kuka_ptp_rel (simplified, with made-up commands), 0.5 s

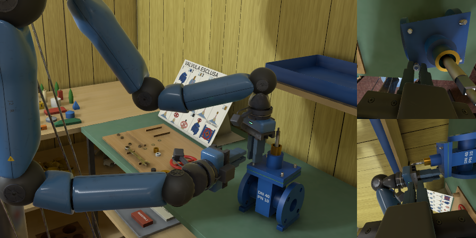R joints -7 -10 101 89 -40 2, 521 -16 1041, 68 73 0, 0 0 -100, 7. L joints -10 28 80 0 -108 38, 589 123 971, 0 0 -100, 46 -89 0, 14. Torso joints 771. Base. Camera 373 -938 1497, 0 93 -37, 100 1 2

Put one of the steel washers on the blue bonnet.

R: GRIP(8.5)
L: PTP_REL {A1 -0.15, A2 -0.57, A3 -1.09, A4 0.00, A5 1.65, A6 0.15}
L: GRIP(11.8)
